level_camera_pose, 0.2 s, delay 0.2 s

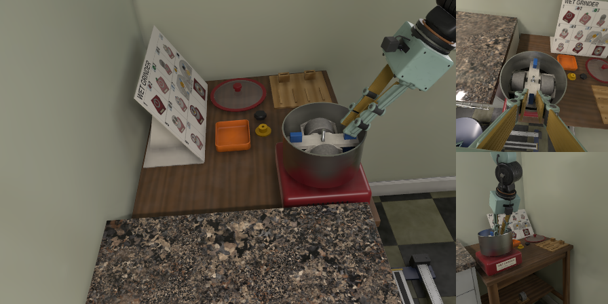R 242 627 726, -53 85 0, 3 1 100, 23. Camera 850, -7 69 72, 100 10 0
R560657432447585500503501600023

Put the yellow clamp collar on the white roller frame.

R552644442442582504507500600050
